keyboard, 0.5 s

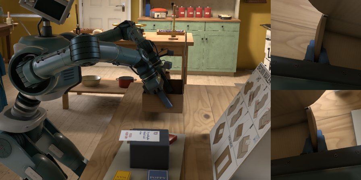R 128 427 1310, 55 83 -7, -12 0 -99, 9. L 153 428 1539, 53 84 -6, -12 1 -99, 9. Base. Camera 500, 0 27 96, 100 -1 0

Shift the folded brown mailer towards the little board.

R> x2 L> x2 B -19 -72 3.4
